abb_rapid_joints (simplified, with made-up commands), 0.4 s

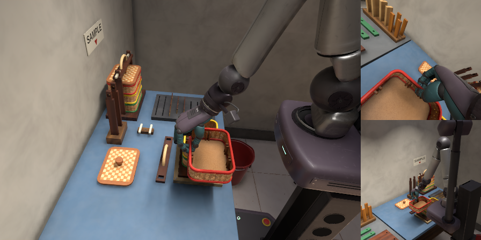R joints 12 22 15 138 -12 -11 1, 400 54 211, -10 1 -100, 97 23 -9, 0, tips 18 41 124, 22 54 123, 6 52 121, -10 40 66, -21 39 59. Torso joints 814. Base. Camera 398 548 717, 6 -77 -63, -99 -13 6
MoveAbsJ [11.6,22.4,15.1,137.7,-12.2,-10.5,0.8], v10, fine, tool0;
g_MoveTo 0.0;
Set_thumb [17.7,40.6,124.2];
Set_index [22.3,54.1,122.6];
Set_middle [5.8,52.3,120.9];
Set_ring [-9.5,40.3,65.7];
Set_little [-21.3,39.3,59.5];
Set_torso [814.2];
Set_base [0.0,0.0,0.0];

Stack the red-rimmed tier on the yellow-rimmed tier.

MoveAbsJ [52.9,26.3,41.5,133.1,-31.4,0.2,1.9], v500, fine, tool0;
Set_thumb [18.4,60.0,116.0];
Set_index [20.8,44.0,117.8];
Set_middle [5.1,43.0,115.4];
Set_ring [-9.5,40.3,65.8];
Set_little [-21.1,39.3,59.5];
